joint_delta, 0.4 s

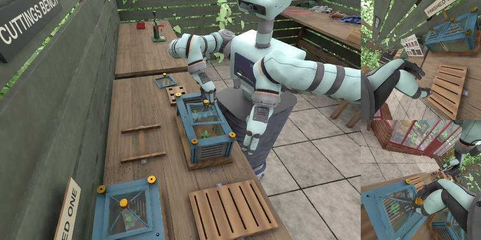R joints 103 22 -50 79 -109 93 138, 448 141 266, 0 -1 -100, -9 100 -1, 14, tips 13 26 104, 20 52 105, 5 53 105. L joints 139 98 -108 118 -136 113 -131, 470 378 293, 0 0 -100, -71 -70 0, 33, tips 12 -16 104, 20 -62 105, 5 -62 105. Torso joints 194. Base. Camera 778 579 690, -32 -65 -69, -89 46 -1

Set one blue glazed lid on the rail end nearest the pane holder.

R482459481476500473468486t501514495i499492498m500493497 L500500500500500500500501t500500500i500500500m500499500 B500500500
